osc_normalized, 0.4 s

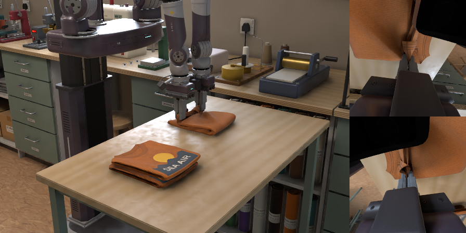R 378 -34 42, 1 0 -100, 100 -1 1, 6. L 383 94 40, 0 0 -100, -100 2 0, 7. Base. Camera 1203 -1225 578, -54 76 -35, 82 58 -1

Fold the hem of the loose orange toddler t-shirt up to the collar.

[-0.019, -0.001, -0.006, 0.000, 0.002, -0.014, 0.64, -0.018, -0.002, -0.006, 0.000, 0.000, 0.000, 0.60, 0.000, 0.000, 0.000]
